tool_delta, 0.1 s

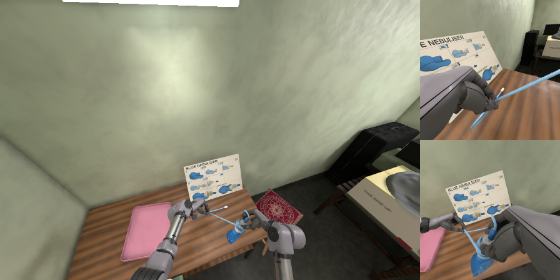R 164 744 266, -71 70 -4, 18 23 96, 25, tips 18 28 124, 22 67 126, 5 70 126, -12 43 56, -28 40 51. L -18 878 377, 52 85 -12, -35 8 -94, 0, tips 17 -37 126, 21 -53 126, 5 -49 126, -12 -43 56, -28 -40 51. Base. Head 6 40. Camera 1028, 0 64 77, 100 0 0

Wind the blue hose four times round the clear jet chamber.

R500496494505500500485t501534485i498479493m500479491r500500500l500500501 L498500498501501501500t500482494i499508497m500506497r500501500l500501501 B500500500 E499500
